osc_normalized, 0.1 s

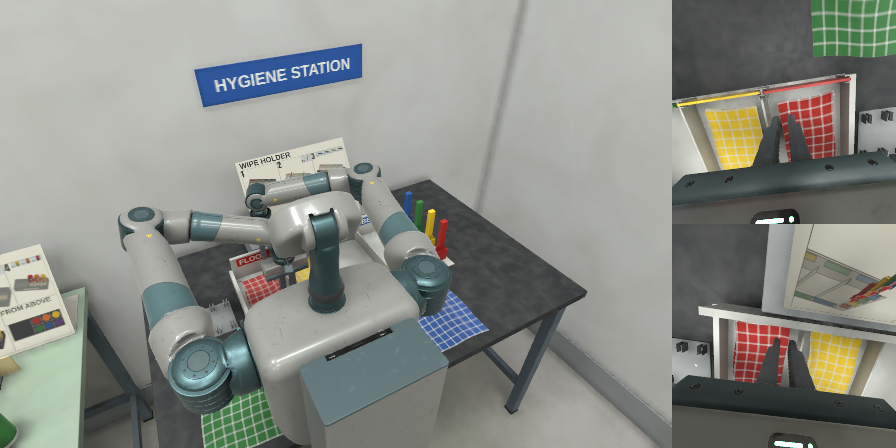R 636 -23 78, 0 0 -100, 1 -100 0, 14. L 430 -25 78, 0 0 -100, 0 100 0, 14. Base. Camera -395 179 982, 73 -33 -60, -44 -90 -4

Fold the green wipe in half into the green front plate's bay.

[0.000, 0.002, 0.025, 0.000, 0.000, 0.000, 0.78, 0.000, 0.001, 0.023, 0.000, 0.000, 0.000, 0.78, 0.000, 0.000, 0.000]
